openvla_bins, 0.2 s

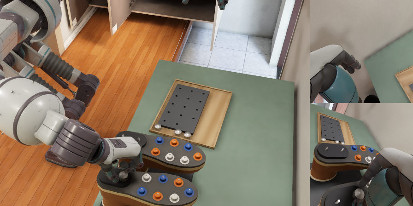R -85 192 1036, 1 73 69, 84 -38 39, 17, tips 21 32 153, 23 84 155, 9 54 93. L 187 -384 1432, 0 73 69, -97 -18 19, 119, tips 22 14 152, 30 -130 154, 6 -130 154. Base. Camera 1052, 0 -73 -69

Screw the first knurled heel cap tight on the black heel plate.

128 128 129 128 93 95 37 128 128 128 128 128 128 128 128 128 128 128 128 128 128 128 255 128 128 128 128 128 128 128 128 128 128 128 128
